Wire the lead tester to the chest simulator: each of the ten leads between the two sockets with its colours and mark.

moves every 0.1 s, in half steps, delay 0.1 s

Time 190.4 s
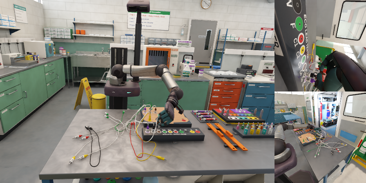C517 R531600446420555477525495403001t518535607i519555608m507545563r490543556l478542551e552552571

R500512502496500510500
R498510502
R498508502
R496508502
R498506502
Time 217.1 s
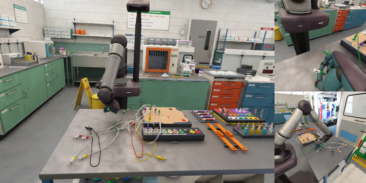C517 R460607500462585535573504569000t518535606i519555608m506545563r490542556l478542551e473498518

R571410453464558534500t501508496
R575428449466560534500t501507497
R579444445470560534500
R583456443472562532500
R587466437472562528500
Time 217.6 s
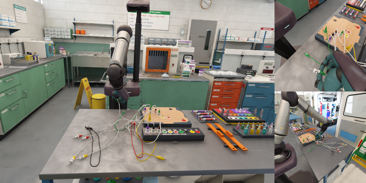C517 R475587489454584531588539527001t518535606i519555608m506545562r490543556l478542551e480485535

R593472435470564524500
R597478431462564516500
R601484431456562511500t501508496i502492496e548498529
R597490435448556507500t501510495i502491495
R595496439442550507500t501511494i502490494
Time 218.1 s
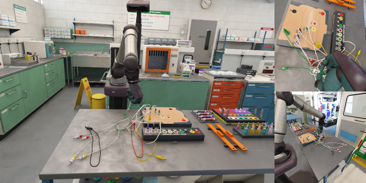C517 R497581475456584532580553471001t518535606i519555608m506545562r490543556l478542551e489483542

R587502445436544509500t501513493i502488492
R581506451436538511500t501514492i502487491
R573510455438534515500t501515491i503486490
R569514459442530519500
R568518461446530525500e651582556
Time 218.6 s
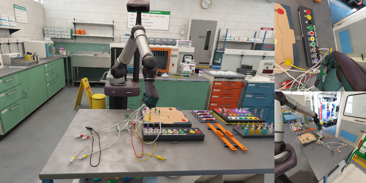C517 R518582461457590506559533427000t518535606i519555608m506545562r490543556l478542551e503484553

R568522461448530529500
R567530459450528531500
R566540461454528531500
R556552467460524528500
R544560473468520522500
